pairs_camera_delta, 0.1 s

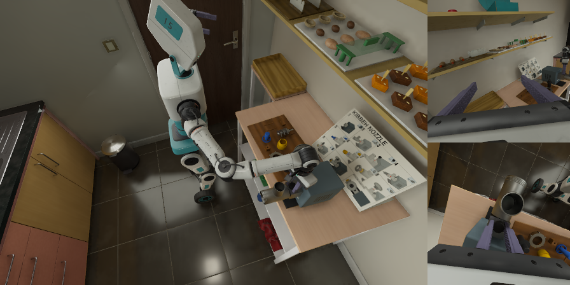R 362 201 935, 9 57 82, -47 -70 54, 28. L -14 -656 1129, 96 26 -9, -27 84 -47, 128. Base. Camera 1075, -10 -57 -82

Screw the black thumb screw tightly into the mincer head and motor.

R: position x=+0 y=+0 z=+0 rotation rx=-1.6 ry=-9.2 rz=-13.3 grip=+11 | base forward=+0 left=+0 turn_left=+0.0
